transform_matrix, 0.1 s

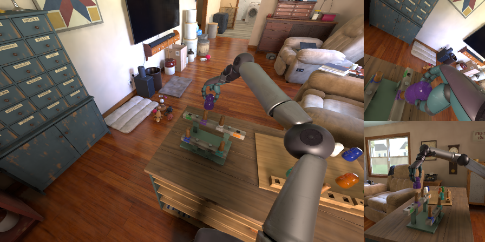R 650 310 307, 0 -1 -100, 30 95 -1, 41, tips 15 19 124, 24 75 126, 6 75 126, -10 43 56, -22 42 51. Base. Camera 19 189 735, 66 30 -69, 41 -91 0
matrix: -0.954 0.301 0.000 0.650 0.301 0.954 -0.007 0.310 -0.002 -0.006 -1.000 0.307; gripper: 0.041; thumb: 0.015 0.019 0.124; index: 0.024 0.075 0.126; middle: 0.006 0.075 0.126; ring: -0.010 0.043 0.056; little: -0.022 0.042 0.051
base: 0.000 0.000 0.000

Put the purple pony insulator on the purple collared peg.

matrix: -0.967 0.256 -0.005 0.651 0.256 0.967 0.001 0.321 0.005 0.000 -1.000 0.291; gripper: 0.025; thumb: 0.017 0.047 0.116; index: 0.022 0.061 0.123; middle: 0.006 0.061 0.121; ring: -0.010 0.043 0.055; little: -0.021 0.041 0.051
